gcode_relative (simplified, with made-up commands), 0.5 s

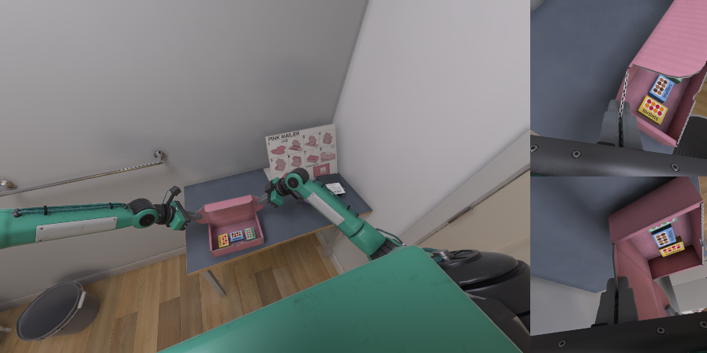R 567 -159 933, 29 58 -76, -90 43 -1, 2. L 581 103 933, 23 -60 -76, -93 -36 0, 2. Base. Camera 132 -27 1554, 66 -23 -72, -33 -94 0

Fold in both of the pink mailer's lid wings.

T1 G91 G1 X-9.8 Y6.1 Z-0.5 A-0.1 B-0.4 C-16.6 S0.3
T2 G91 G1 X-11.7 Y-7.0 Z-0.1 A-0.7 B-0.2 C16.6 S0.0
